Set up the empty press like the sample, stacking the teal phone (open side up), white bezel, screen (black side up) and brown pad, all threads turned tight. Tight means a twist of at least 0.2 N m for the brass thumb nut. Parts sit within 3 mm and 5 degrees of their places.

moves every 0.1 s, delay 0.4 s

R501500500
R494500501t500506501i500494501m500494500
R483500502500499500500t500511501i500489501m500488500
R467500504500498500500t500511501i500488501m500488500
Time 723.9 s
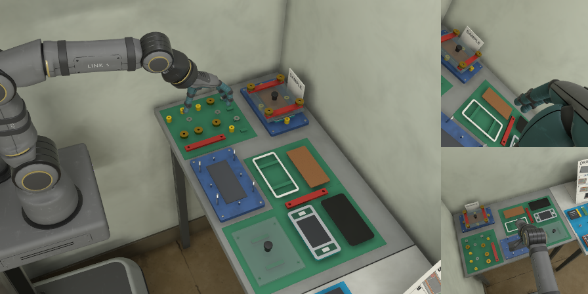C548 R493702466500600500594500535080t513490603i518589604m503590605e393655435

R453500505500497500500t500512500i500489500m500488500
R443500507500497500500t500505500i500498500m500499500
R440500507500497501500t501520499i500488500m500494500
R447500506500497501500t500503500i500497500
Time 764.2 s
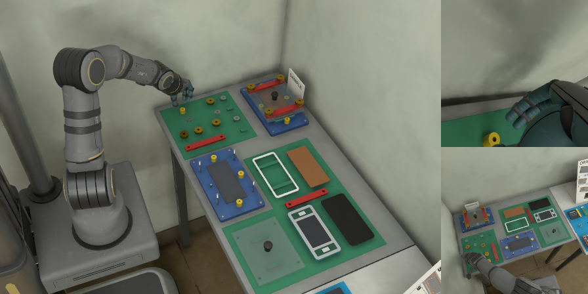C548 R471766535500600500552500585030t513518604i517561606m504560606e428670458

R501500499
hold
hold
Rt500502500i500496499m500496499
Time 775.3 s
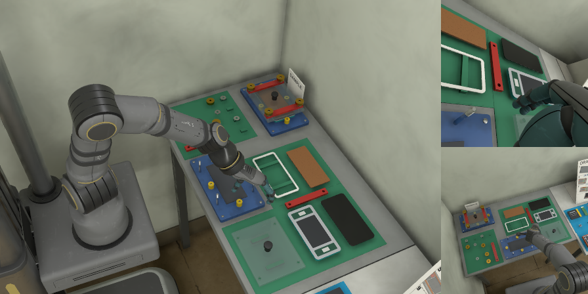C548 R523761445499600500597501474080t512491604i517585606m504587605e443664420

R551499468500476499500
R548499470500477499500
R541500474500479499500
R531499480500481499500
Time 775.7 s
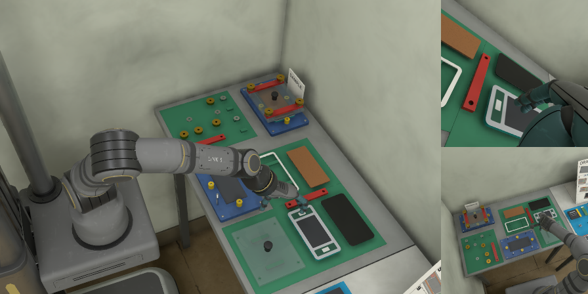C548 R541761434499600500600501505080t512490603i518588605m504589605e454672402

R520500488500486499500
R510500494
R503500499499497500500
hold
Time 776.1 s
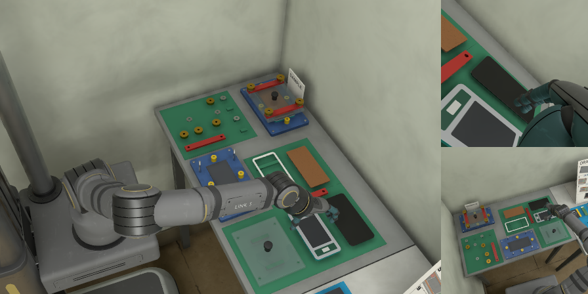C548 R558760423500600500595500532080t512490603i518588605m504589605e463691385

hold
hold
hold
hold
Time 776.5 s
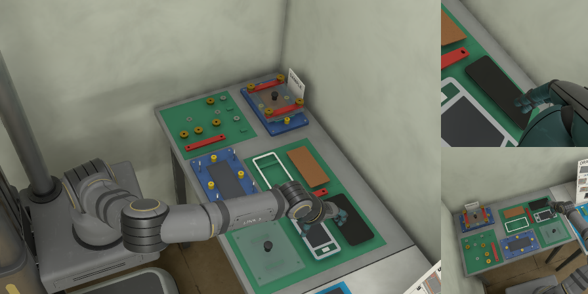C548 R562761421500600500591500541080t512490603i518588605m504589605e466699382

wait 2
R499507500e500505497
R499514500
R500523500
R500527500
R500525500
R500518499
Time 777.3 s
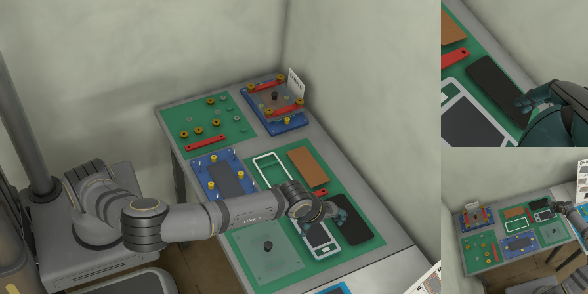C548 R561761421500600500591500541080t512490603i518588605m504589605e466699382

R500509500500501500500
R500504500
hold
hold
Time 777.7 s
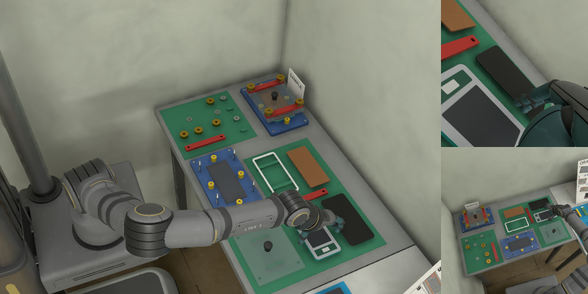C548 R561770421500600500591500541080t512490603i518588605m504589605e468702381

hold
Rt500510501i500495500m500494500
Ri500495500
Ri500494500m500494500
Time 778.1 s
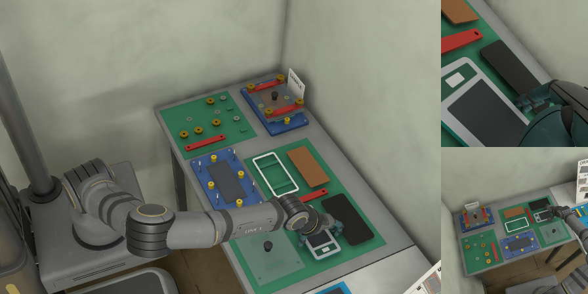C548 R561772421500600500591500540080t512490603i518588605m504589605e468703381

Rt500507500i500494500m500494500
Rt500501500i500493500m500494500
Rt500503500i500498500m500499500
Rt500516500i500491501m500496500
Rt501530498i500483501m500492500
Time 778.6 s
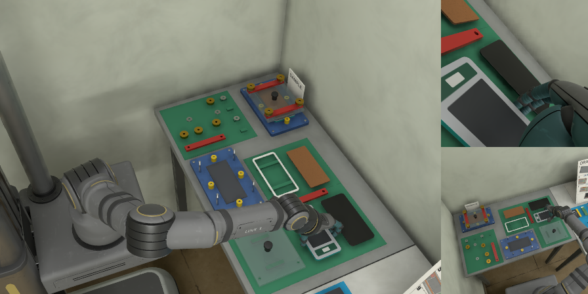C548 R561772421500600500591500541070t512499604i517581605m504582605e468703381

Rt502539495i500475500m500488500
Rm500487500
R500495500t503538494i499474499m500486500
R500486500t503538493m500486499
R497472503
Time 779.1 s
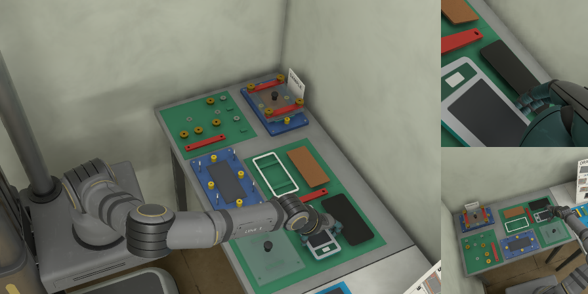C548 R561772421500600500591500540067t512501604i518580605m504581605e468703381

R491459507e487483500
R480458515
R466467525
R456480533
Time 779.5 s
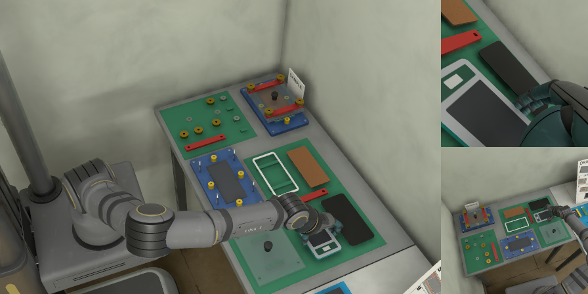C548 R561771421500600500591500541066t512502605i518580605m504580605e468702381

R450490537
R449495538501500500500e471466513
R448497538e472468516
R448497538e472470520
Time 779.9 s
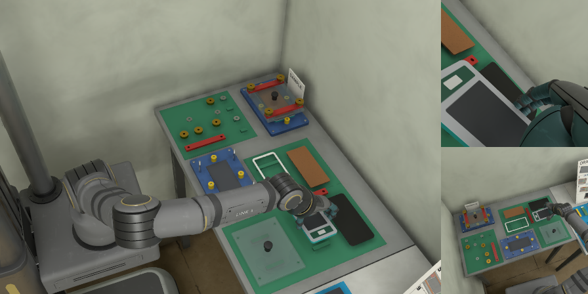C548 R555757425500600500591500540065t512502604i518580605m504580605e462694382

R449497539
R449497539
R449498538
R453507535
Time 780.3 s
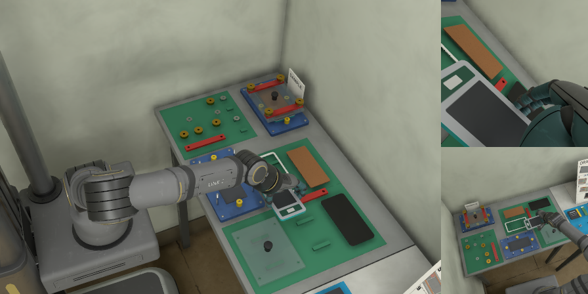C548 R537754439501600500592499540065t512502604i518580605m504580605e451681387

R461520529
R473530521
R486530511
R494523504
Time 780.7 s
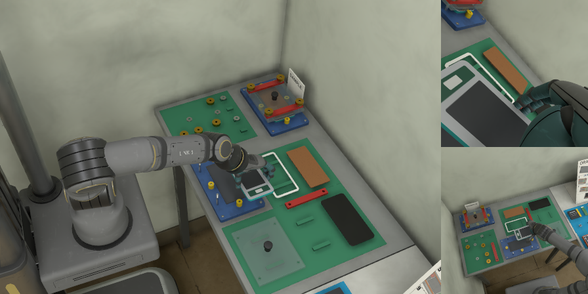C548 R518753452501600500592499540065t512502604i518580605m504580605e440670397

R498513500
hold
hold
hold
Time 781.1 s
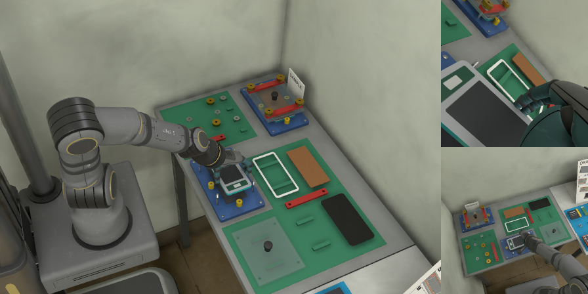C548 R507762461501600500592499540065t512502604i518580605m504580605e435663414

hold
hold
R501499500
hold
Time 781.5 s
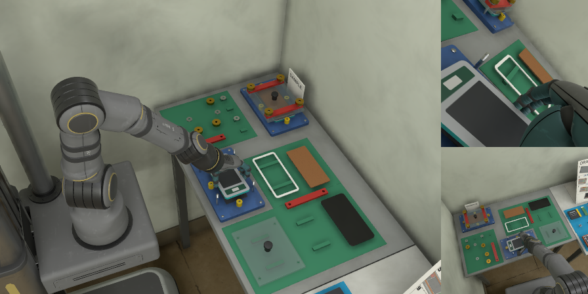C548 R506765461500600500591500540065t512502604i518580605m504580605e435662423

R501499499
hold
R501500499
hold
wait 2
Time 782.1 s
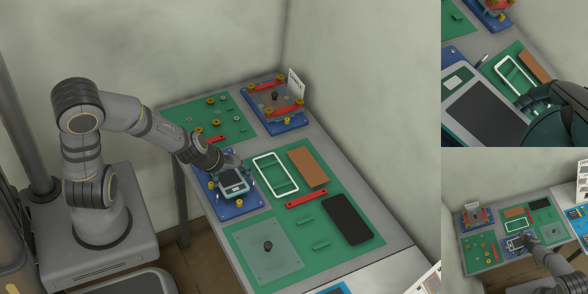C548 R506765461500600500591500540065t512502604i518580605m504580605e435662423

R500501500
hold
R500503499e499500513
R500505499500500501500e499500516
R500507499
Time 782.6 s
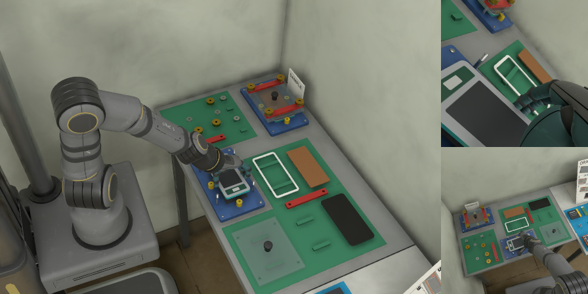C548 R507765461500600500591500540065t512502604i518580605m504580605e435662423

R500507500
R500506500
R500506500500500499500
R500506500e504501506
